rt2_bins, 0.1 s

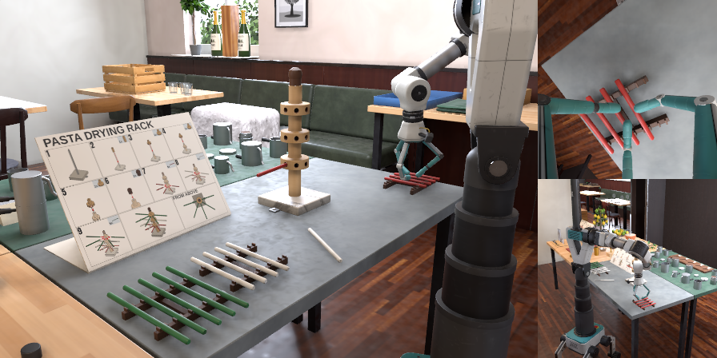R 148 -464 18, -5 -11 -99, 99 8 -6, 25, tips 0 -19 167, 16 10 167, -16 10 168. Base. Camera 172 1029 470, 27 -92 -29, -96 -28 -1

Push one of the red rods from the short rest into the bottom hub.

0 129 129 126 128 128 128 219 128 128 128 128 128 128 128 128 128 128 128 128
